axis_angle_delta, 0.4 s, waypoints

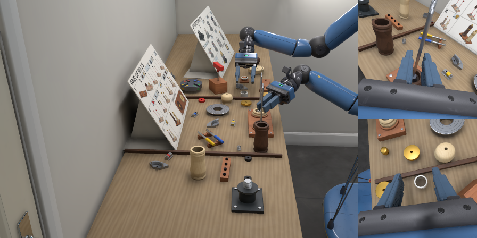R 640 -37 896, -4 71 -71, 100 6 0, 56. L 540 279 921, 60 73 -33, 78 -63 0, 20. Base. Camera 461 1769 1614, 23 -86 -45, -97 -24 -4

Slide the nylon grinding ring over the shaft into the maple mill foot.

right position: 0.1 1.0 -0.4; rotation: 0.01 0.04 1.00 1.6
left position: -1.4 -1.3 2.3
